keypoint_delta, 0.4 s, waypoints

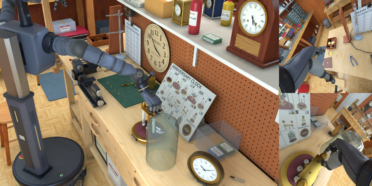R 80 933 1261, -1 100 0, 76 0 -65, 15, tips 14 26 124, 15 66 125, 7 46 63, -10 43 56, -22 42 51. L -581 655 2196, 0 100 0, -48 0 -88, 96, tips 15 12 123, 21 -106 124, 4 -106 125, -13 -107 122, -28 -104 102. Base. Camera 1111, 0 54 84, 100 0 0

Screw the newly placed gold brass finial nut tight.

R499500499490500484514500518t500499501i500501500m500498505r500498503l501498504 L500500500 B500500500
